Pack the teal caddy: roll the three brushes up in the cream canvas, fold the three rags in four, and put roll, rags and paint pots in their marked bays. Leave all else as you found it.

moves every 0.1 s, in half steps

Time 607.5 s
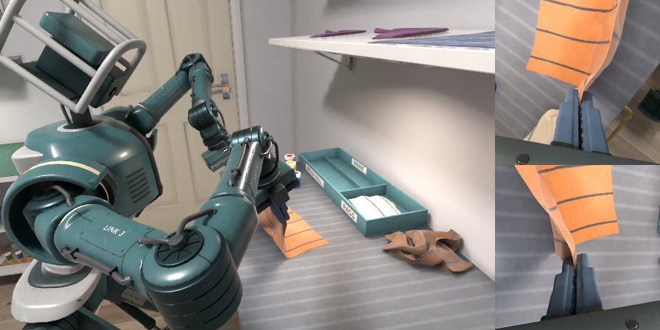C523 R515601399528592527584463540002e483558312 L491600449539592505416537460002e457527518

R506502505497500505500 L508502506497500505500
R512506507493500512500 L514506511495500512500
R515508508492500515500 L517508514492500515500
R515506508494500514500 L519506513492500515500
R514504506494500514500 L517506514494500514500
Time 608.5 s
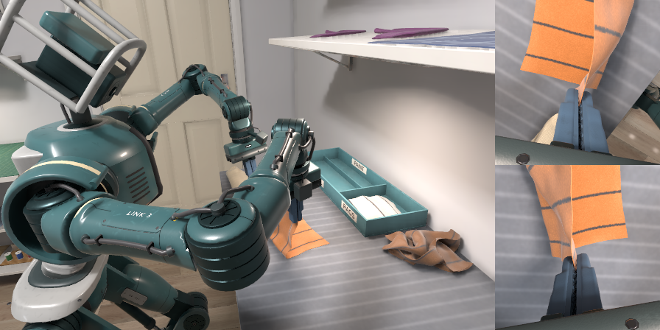C523 R522604403504599515590490543002e491558325 L500603455515599493410510458002e457536525

R515518508494500514500 L518518511494500514500
R515518508494500514500 L518520511494500514500
R514518506494500514500 L518518511493500512500
R512518507494500514500 L518516511493500512500
R515518508491500513500 L518518511492500515500
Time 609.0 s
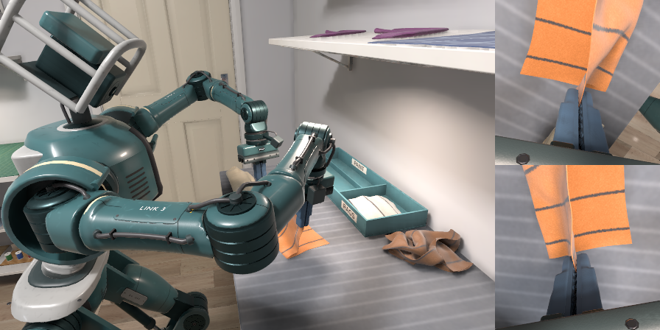C523 R526609405490599509590505543002e495560334 L505608458501599487410496457002e459542526

R515516508491500513500 L517518509494500514500
R512518507495500512500 L515518508495498512500
R509520503497500509500 L512518505497498509500
R509520503496500507500 L510520505496500507500
R510518505496500507500 L511520507496500507500
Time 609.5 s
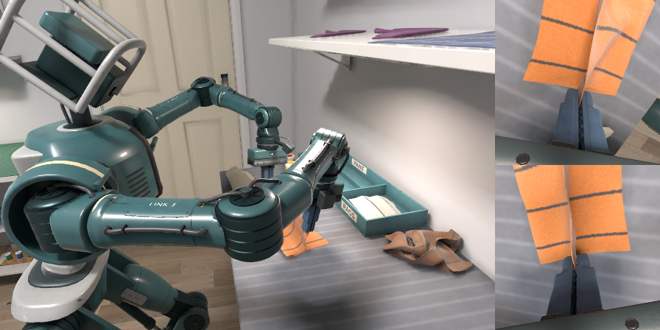C523 R529614407480598504589516542002e497563342 L508614460491598482411484457002e462547525

R508520506496500507500 L510520505497500509500
R508520506496500507500 L510520505497500509500
R509520503496500507500 L512520505496500507500
R509518503496500507500 L510518505496500507500
R509516502497500505500e504502520 L507516504497500505500
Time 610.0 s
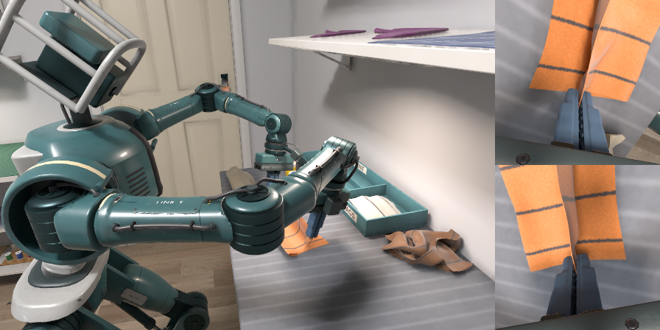C523 R531619408474596501588524542002e499566349 L511619461484596479412476458002e464552523

R505516503497500505500e503502516 L507514502499500502500
R505514503e502504514 L504514501499500502500
R505514503499500502500 L503516503499500504500
R504514501499500502500 L503514503499500502500
R502514501499500502500 L502512501499500502500
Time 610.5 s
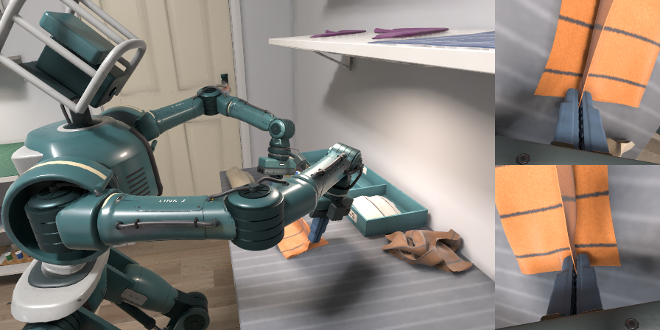C523 R533623408470596499587527541002e499567353 L512623462481596477413473459002e466555522

R501508502 L502508501
hold
R500500500
hold
R500500500500500500510 L500500500500500500510
R500500500500500500507 L500500500500500500507
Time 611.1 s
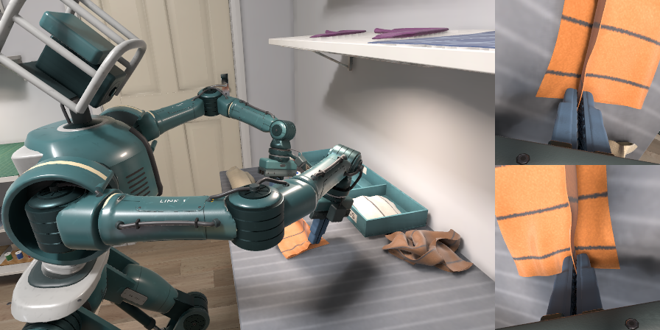C523 R533624409470596499587527541007e499567353 L513624462481596477413473459009e466555522

hold
hold
R500500500501500502508 L500500500500500500509
hold
R500500500500500500500
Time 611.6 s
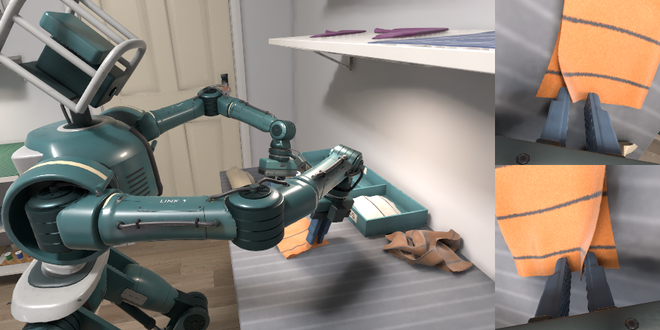C523 R533624409470595499587528541016e499568353 L513624462481596477413473459016e466555522

hold
L500498500
R504494501 L504494501e499490498
R507488504500500500504 L507488504500500500504
R507484504 L507486504
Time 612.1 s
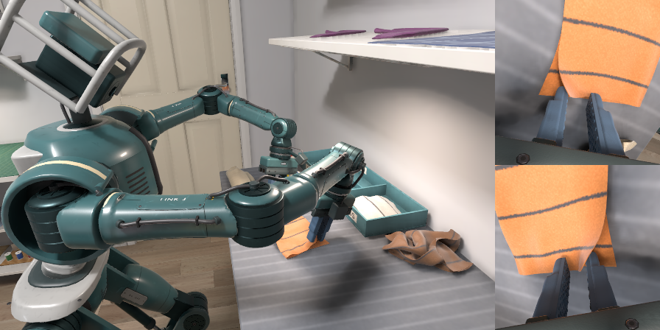C523 R534622409470595499587528541020e499567354 L514622462481596477413473459020e466554522

R507484504500500500507 L507484504500500500505
R507476504503500495500 L509476503503500495500
R507468504505500488505 L507468502503500491504
R505464503507500488500 L505464503505500488500
R503466503505502488503 L507466502505502488504
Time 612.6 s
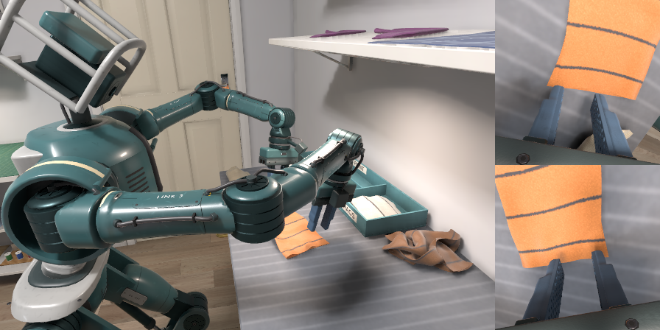C523 R536615410476597502588521542030e499563352 L515615463487597480412479458029e465550522

R496476501505514490500 L508476493501514489500
R485486500506526492504 L510486485497526490503
R481490499507532494500e491490457 L509492481495532491500e509498489
R480490502507534494503 L509492481495532491504e507496489
R480490502507534494500 L511490480495532491500e511498486
